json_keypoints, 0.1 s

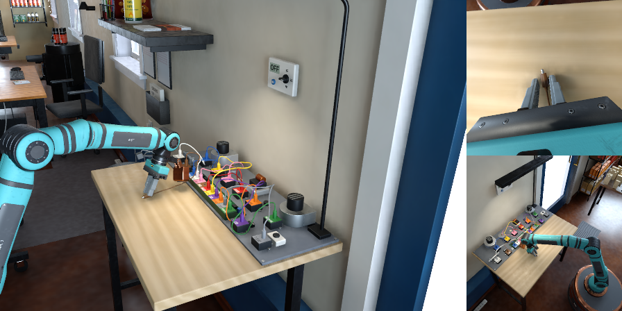R 779 36 25, -42 6 -90, 15 99 0, 21. Camera -128 -1201 802, 70 61 -38, 66 -75 2
{"arm": {"points": [830.3, 28.6, 133.8, 776.3, 15.6, 25.5, 782.4, 56.2, 25.3]}}

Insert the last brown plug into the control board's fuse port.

{"arm": {"points": [826.9, 30.3, 125.8, 773.9, 16.4, 17.1, 779.7, 57.1, 16.8]}}
